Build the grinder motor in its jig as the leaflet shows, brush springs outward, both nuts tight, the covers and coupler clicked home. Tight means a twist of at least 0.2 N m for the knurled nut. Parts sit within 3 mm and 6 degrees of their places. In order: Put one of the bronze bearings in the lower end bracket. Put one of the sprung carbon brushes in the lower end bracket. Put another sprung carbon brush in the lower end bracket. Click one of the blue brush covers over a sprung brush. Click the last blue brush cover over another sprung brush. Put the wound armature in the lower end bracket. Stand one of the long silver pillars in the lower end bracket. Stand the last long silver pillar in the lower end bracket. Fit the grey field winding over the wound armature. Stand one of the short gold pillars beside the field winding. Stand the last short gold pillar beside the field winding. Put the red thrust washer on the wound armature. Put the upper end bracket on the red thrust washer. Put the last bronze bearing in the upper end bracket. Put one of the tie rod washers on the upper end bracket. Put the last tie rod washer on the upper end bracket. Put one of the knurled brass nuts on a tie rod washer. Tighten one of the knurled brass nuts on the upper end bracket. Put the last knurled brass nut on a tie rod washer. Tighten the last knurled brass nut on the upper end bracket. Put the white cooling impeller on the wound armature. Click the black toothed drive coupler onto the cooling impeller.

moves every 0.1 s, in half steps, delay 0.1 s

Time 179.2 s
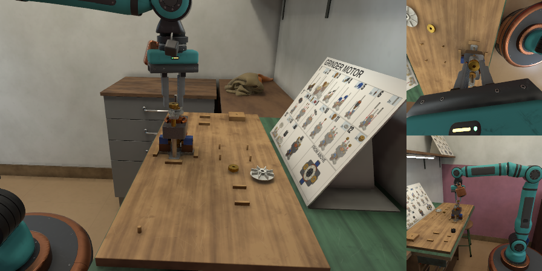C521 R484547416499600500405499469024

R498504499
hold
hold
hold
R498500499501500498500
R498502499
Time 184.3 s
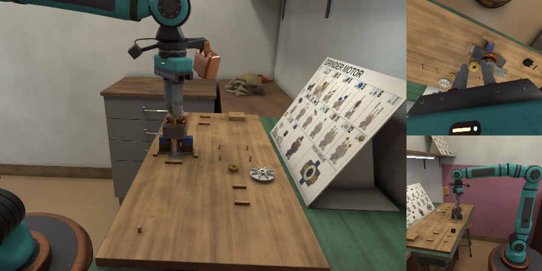C521 R484550416500600500437500578030

R499496501500370500500
R500498500501370502500
R498498501500370500500
R498498498500372500500
R498496500500372500500
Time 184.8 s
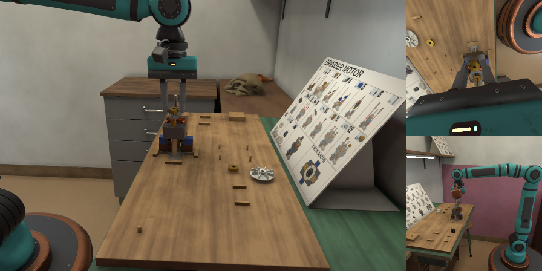C521 R484550416500600500401500488030

R498498500500370500500
R498498499500370500500
R497498500500370500500
R497498500499404501500
R500498500498486501500
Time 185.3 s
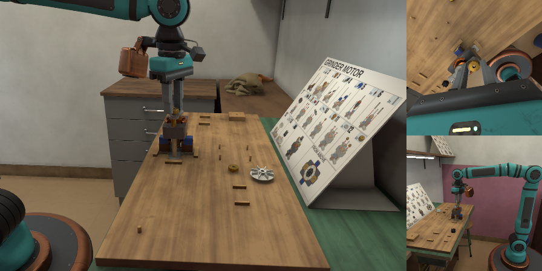C521 R484550416501600501457501410030

R499498498500568500491
R497498499500618500500
R497498499500630500500
R497498500500632500500
R497498500500630500500
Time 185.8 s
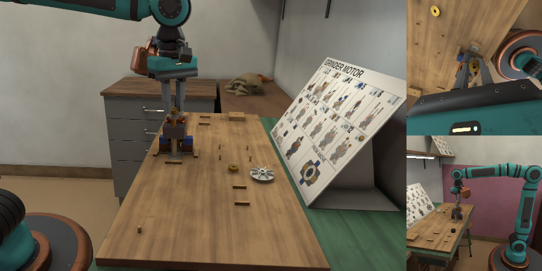C521 R484550416500600500415500448024

R497498501500630500500
R498498500500630500500
R498498500500630498500
R498498500500630498500
R498498501499630498500
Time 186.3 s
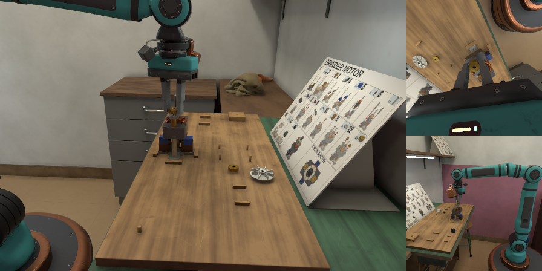C521 R484550416499600500411500545024

R500498500499630498500
R500498500499630499500
R500498500498628499500
R498498499499628497500
R498498500498630498500
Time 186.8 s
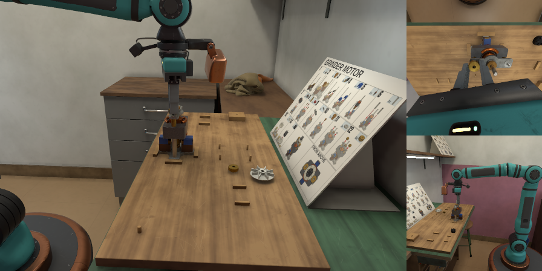C521 R484550416499600500490500600024

R498498498500630498500
R498498498500630500500
R497498499500630500500
R497498500498630501500
R499498499499630501500
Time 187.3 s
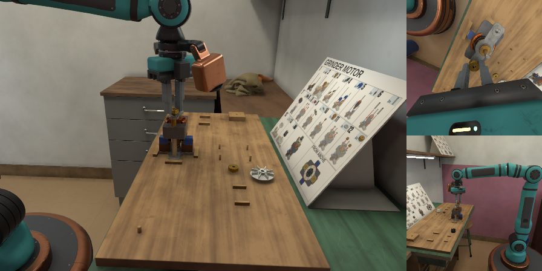C521 R484550416500600500579500561023

R498498499499630502500
R498498499500630500500
R498498500498630500500
R498498498498630500500
R498498499500630500500
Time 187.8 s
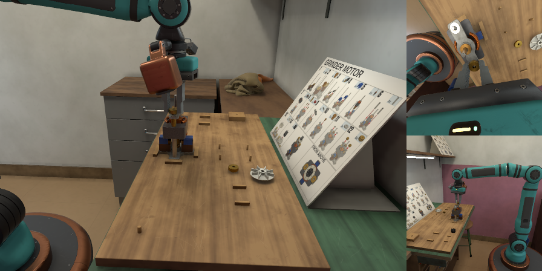C521 R484550416500600500593500464023

R497498499500628500500
R497498500500628500500
R498498499502598501500
R498498499502554501500
hold
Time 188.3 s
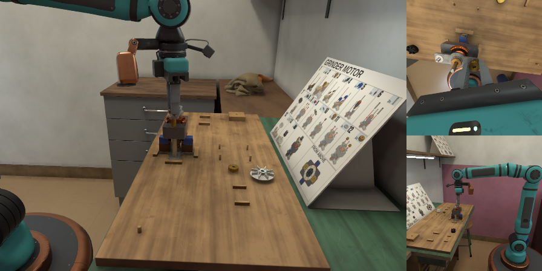C521 R484550416500600500529500404023

hold
hold
R498498499500454500507
R498498499500410500500
R498498499500378500500
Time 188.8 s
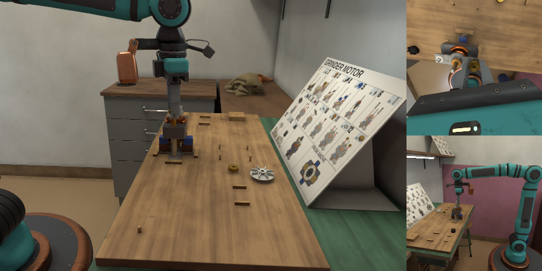C521 R484551416500600501540501408030

R498498499500370500500
R497498500498370499500
R497498500499370498500
R496496500499370498500
R498496499500370500500
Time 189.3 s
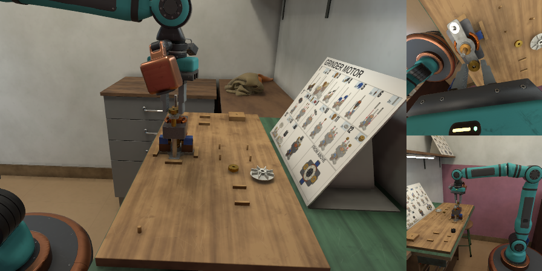C521 R484551416500600500599500484030

R498498500500370500500
R498498500500370500500
R497498501501370498500
R497498501501370498500
R499498499501372499500
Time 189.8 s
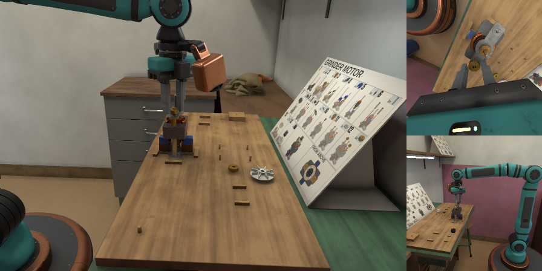C521 R484550416500600499566501575030

R499498498500372500500
R497498499500370500500
R498498500500370500500
R498498500502370500500
R498498500502370500500
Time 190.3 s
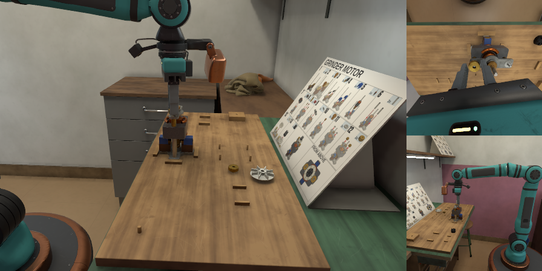C521 R484551416500600499471501596030

R498498499500370500500
R498496499500370500500
R499496499500372500500
R499498498501372502500
R498498501500370500500
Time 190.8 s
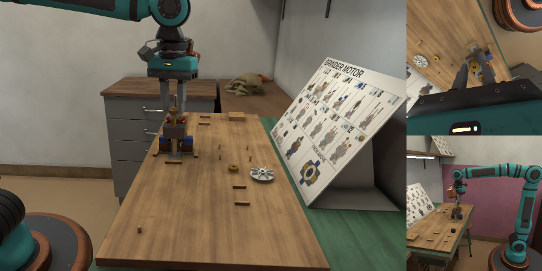C521 R484550416500600500403501526030

R498498500500370500500
R498498500500370500500
R498498500500370500500
R498498499500370500500
R497498500500370500500
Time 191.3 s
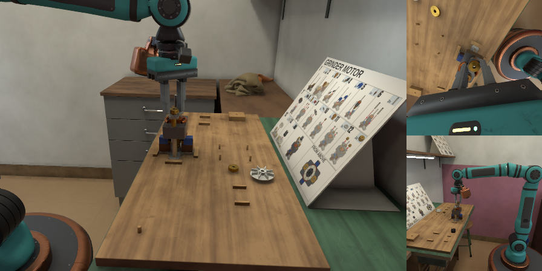C521 R484551416501600500427501432030

R497498500498412501500
R498498501498496501500
R498498501500576500491
R498498501500618500500
R497498499500630500500
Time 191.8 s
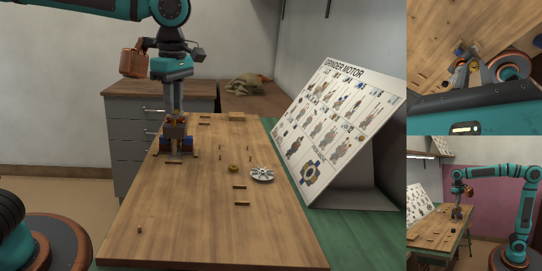C521 R484551416500600500441500419023

R499498499500632500500
R498498499500630500500
R498498499500630500500
R498498500500630500500
R498498500500630498500
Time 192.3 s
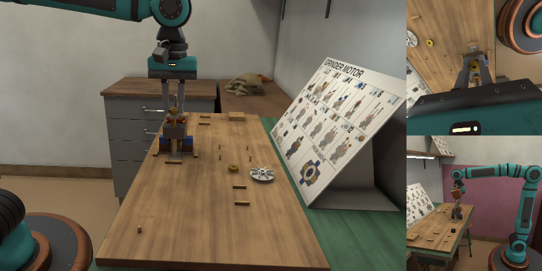C521 R484551416500600500400500508023

R498498498500630498500
R497498499499630498500
R497498499499630498500
R499498499499630499500
R498498499498630499500
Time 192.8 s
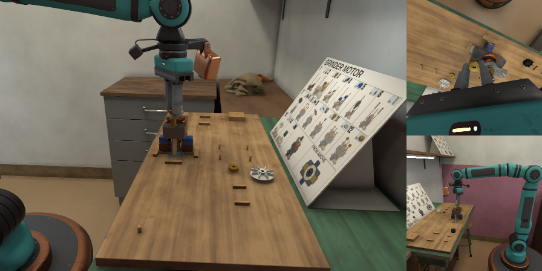C521 R484551416500600500454500589023

R498498499500630500500
R498498500500630500500
R498498498500630500500
R498498499498628499500
R497498499497628499500
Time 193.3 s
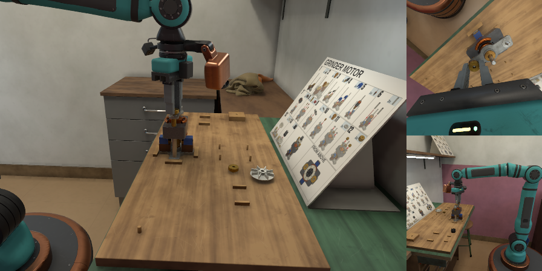C521 R484551416499600501551500586023

R497498500497630500500
R497498500500630500500
R498498499500630500500
R498498499500630500500
R498498500500630502500
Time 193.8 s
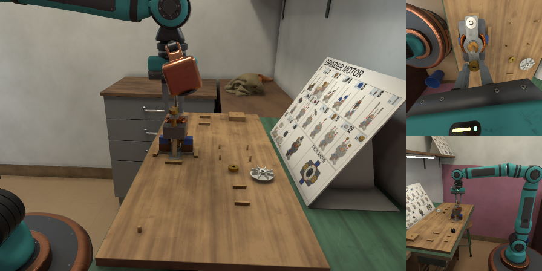C521 R484551416500600500600500503023

R498498498500630502500
R498498499501630502500
R497498499500630500500
R497498500498624501500
R498498499499556502500
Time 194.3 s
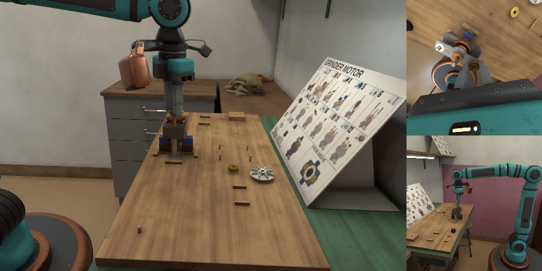C521 R484551416500600500555500416023

R498498499500470500507
R498498499500400500500
R498498499500374500500
R497498500500370500500
R497498500500370500500
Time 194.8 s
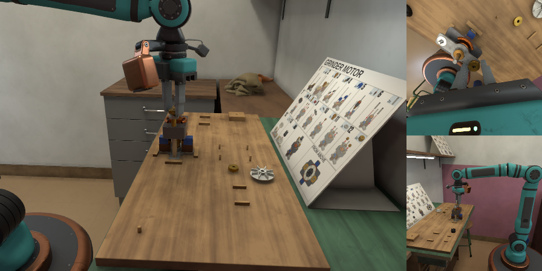C521 R484551416500600500582500443030

R497498499500370500500
R498498501500370500500
R498498500500370500500
R498496500500370498500
R496496499501370498500
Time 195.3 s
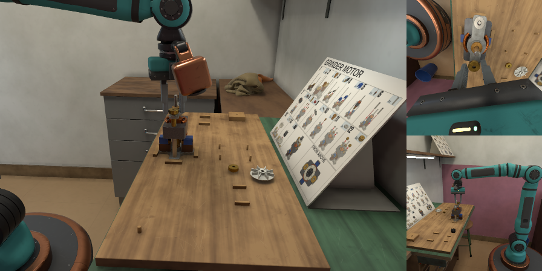C521 R484551416499600500592501539030

R498498499501370498500
R497498500500370500500
R497498500500370500500
R497498499500370500500
R498498499502372500500
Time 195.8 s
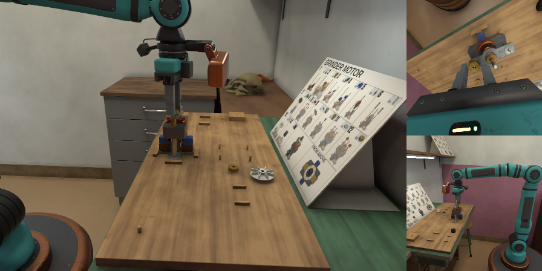C521 R484551416500600499515501599030

R500498500502372500500
R498498500502370500500
R498498499500370500500
R498498499500370500500
R499498499500370500500
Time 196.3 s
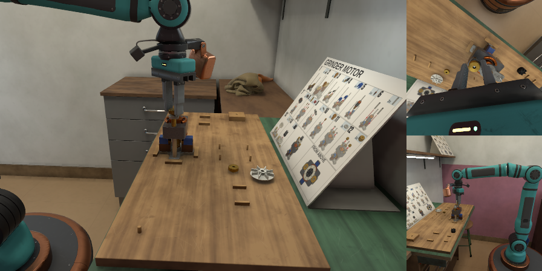C521 R484551416500600500424500565030

R498498501500370500500
R498498501500370500500
R498496500500372500500
R498498500500372502500
R498498500500370502500
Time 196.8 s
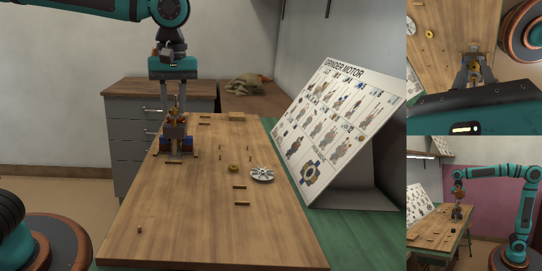C521 R484551416501600500405501470030

R498498499500370500500
R498498499500370500500
R497496500500384500500
R497498499500424500500
R498498501500466500500
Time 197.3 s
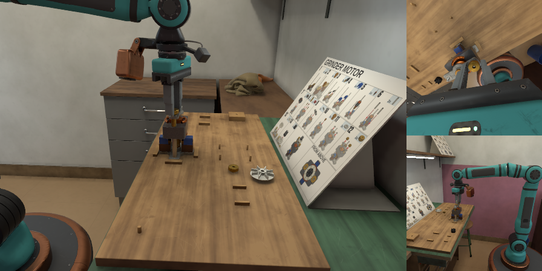C521 R484551416500600500471500404030

hold
hold
hold
R498498498500546500491
R498498498500590500500
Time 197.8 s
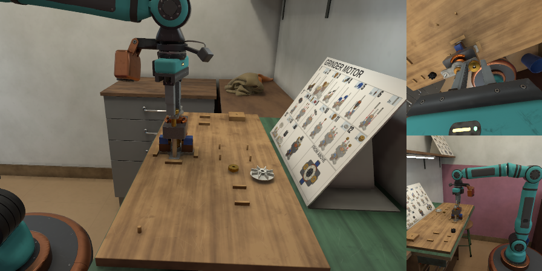C521 R484551416500600500477500403030

R498498499500622500500
R497498499500630500500
R499498498500632500500
R498498499500632500500
R498498499500630500500
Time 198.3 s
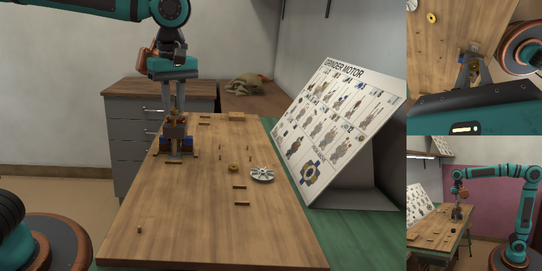C521 R484551416500600500408500460023

R498498499500630500500
R498498500500630500500
R498498498500630498500
R497498499499630498500
R497498499499630498500
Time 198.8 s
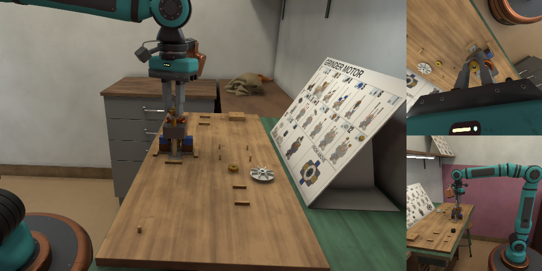C521 R484551416500600500418500557023

R497498500500630500500
R498498499500628500500
R498498499498628499500
R498498499498630499500
R498498500498630500500
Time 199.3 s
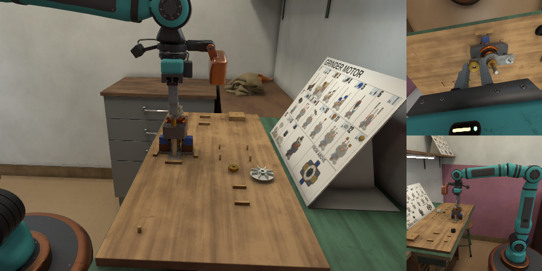C521 R484551416500600500504500600023

R498498498500630500500
R497498499500630500500
R497498499500630500500
R497498500497630500500
R498498499497630500500
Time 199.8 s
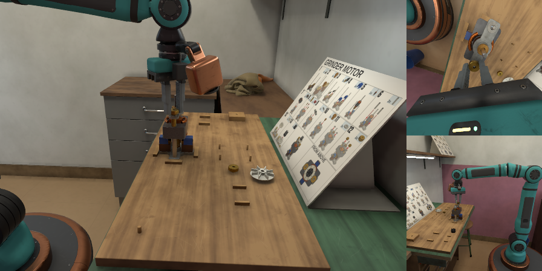C521 R484551416500600501587500549023

R498498499499630502500
R498498500500630500500
R498498500500630500500
R498498498500630500500
R497498499500628500500
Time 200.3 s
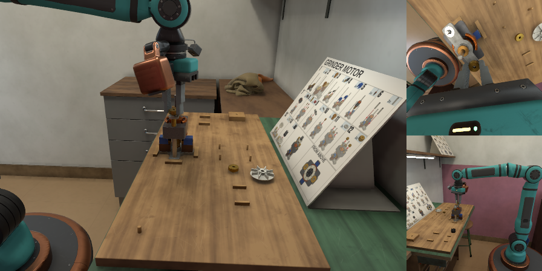C521 R484551416500600500588500452023

R497498500500628500500
R497498500500588500500
R498498499501506503500
R498498499499426502507
R498498499500382500500
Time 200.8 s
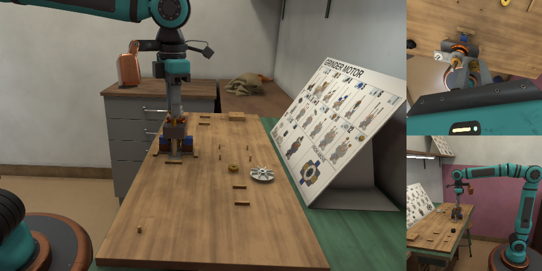C521 R484551416500600500547500412023

R498498499500370500500
R497498500500368500500
R497498499500370500500
R498498501500370500500
R498496500500370500500
